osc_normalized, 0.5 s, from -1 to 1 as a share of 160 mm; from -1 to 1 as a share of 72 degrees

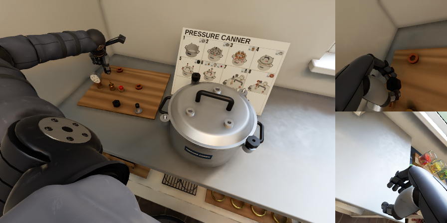R 482 -300 98, 0 0 -100, 96 27 0, 34, tips 16 22 124, 21 71 125, 4 72 125, -13 72 121, -28 74 109. L 419 721 87, 0 0 -100, -37 -93 0, 27, tips 15 -24 124, 24 -65 126, 6 -66 125, -9 -40 59, -21 -40 54. Base. Head 41 50. Camera 108 51 559, 49 43 -76, 66 -75 0

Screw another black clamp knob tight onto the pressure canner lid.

[0.000, 0.000, 0.000, 0.000, 0.000, 0.000, 0.28, 0.000, 0.000, 0.000, 0.000, 0.000, 0.000, 0.000, 0.000, 0.000, 0.000, 0.000, 0.000, 0.000, 0.000, 0.000, 0.424, -0.720, 0.282, -0.003, 0.000, -0.228, 0.76, -0.001, -0.027, -0.012, -0.001, 0.015, -0.009, 0.001, 0.016, -0.011, -0.006, -0.010, -0.013, -0.003, -0.007, -0.017, 0.000, 0.000, 0.000, 0.000, 0.000]
